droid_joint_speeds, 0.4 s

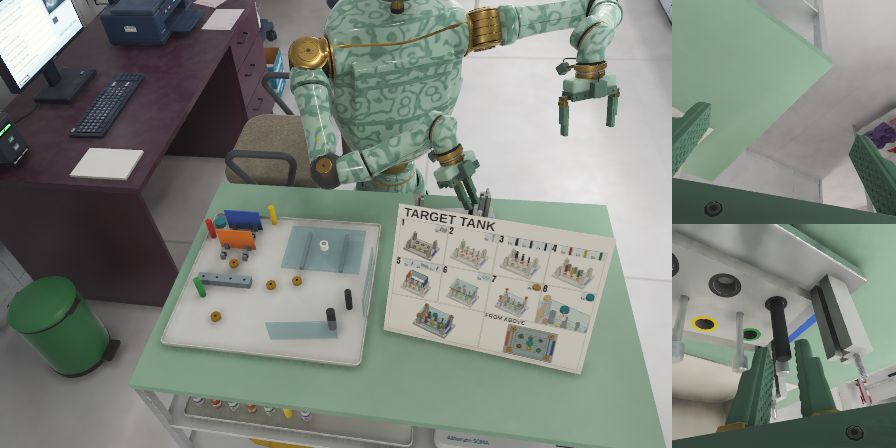R joints 68 8 -75 109 69 -109 92, 464 81 89, 48 29 -83, -51 86 0, 19. L joints 135 85 -110 127 119 -102 74, 428 378 231, 38 0 -92, 0 100 0, 110. Torso joints 306. Base. Camera 1342 -380 1056, -68 9 -73, 21 97 -8

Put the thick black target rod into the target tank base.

[0.29, -0.06, 0.16, 0.08, 0.49, -0.33, 0.23, 0.68, 0.00, 0.00, 0.00, 0.00, 0.00, 0.00, 0.00, 0.00, 0.000, 0.000, 0.000, 0.000]
